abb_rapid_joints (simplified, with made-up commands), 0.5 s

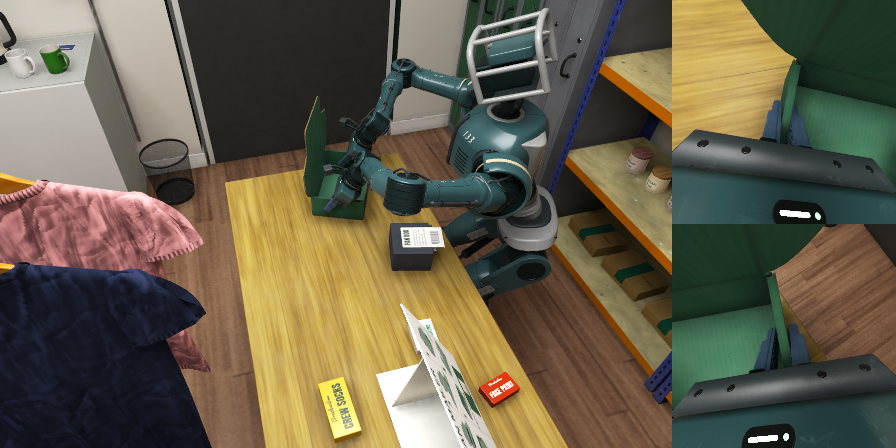R joints 91 28 -94 112 55 -89 82, 502 -87 836, 56 -11 -82, 1 -99 14, 17. L joints 118 37 -125 117 -114 60 -92, 505 154 844, 55 1 -84, 1 -100 -1, 9. Torso joints 250. Base. Camera 274 1269 1884, 13 -70 -70, -99 -17 -2
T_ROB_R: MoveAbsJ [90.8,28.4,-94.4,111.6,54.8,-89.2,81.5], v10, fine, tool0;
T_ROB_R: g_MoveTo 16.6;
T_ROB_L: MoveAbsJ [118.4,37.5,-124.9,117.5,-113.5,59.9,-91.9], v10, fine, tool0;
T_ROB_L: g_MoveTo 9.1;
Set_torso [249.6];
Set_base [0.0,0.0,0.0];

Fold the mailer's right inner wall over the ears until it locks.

T_ROB_R: MoveAbsJ [89.5,27.3,-96.3,110.2,53.5,-88.4,81.8], v40, fine, tool0;
T_ROB_R: g_MoveTo 16.3;
T_ROB_L: MoveAbsJ [118.7,37.5,-124.5,117.4,-112.7,59.8,-92.4], v10, fine, tool0;
T_ROB_L: g_MoveTo 7.2;
Set_torso [245.8];
